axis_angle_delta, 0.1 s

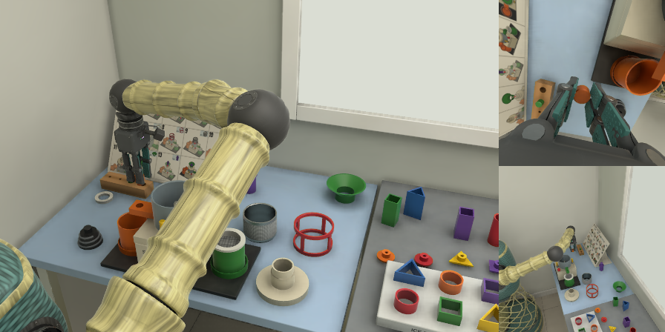R 756 95 151, 1 0 -100, -100 7 -1, 24. Base. Camera -293 -594 926, 80 28 -53, 32 -95 -1

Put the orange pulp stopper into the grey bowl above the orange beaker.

position: -4.3 -2.4 2.8; rotation: -0.04 0.34 0.94 1.5; gripper: 0.1
base: 0.0 0.0 0.0
